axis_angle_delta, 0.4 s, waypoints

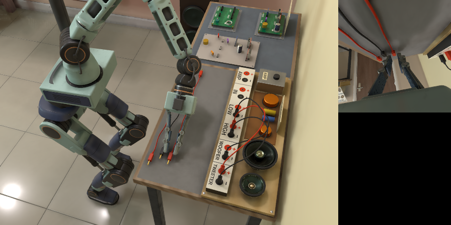R 452 -254 886, -5 -77 -64, 100 -6 -1, 21. Base. Camera 630 -831 1801, -19 61 -77, 97 24 -5

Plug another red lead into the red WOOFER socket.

position: -0.1 -0.6 -1.6; rotation: 0.50 -0.84 0.22 0.1; gripper: 2.0
base: 0.0 0.0 0.0
